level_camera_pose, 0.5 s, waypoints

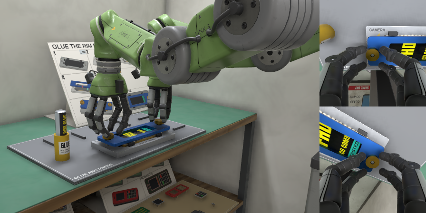R 10 271 973, 0 100 0, 21 0 98, 24, tips 19 -20 147, 18 20 147, -18 20 147, -18 -20 147. L -122 271 824, 0 100 0, 68 0 73, 24, tips 18 20 147, 18 -20 147, -18 -20 147, -18 20 147. Base. Camera 1192, 1 24 97, 100 -4 0
R503568493500600500521500598024t500500500i500500500m500500500r500500500 L469568456500600500568500573024t500500500i500500500m500500500r500500500 B500500500

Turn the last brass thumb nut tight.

R503571493500600501522499598024t500501500i500498500m500498500r500502500 L469571456500600500569500573024t500499500i500501500m500502500r500499500
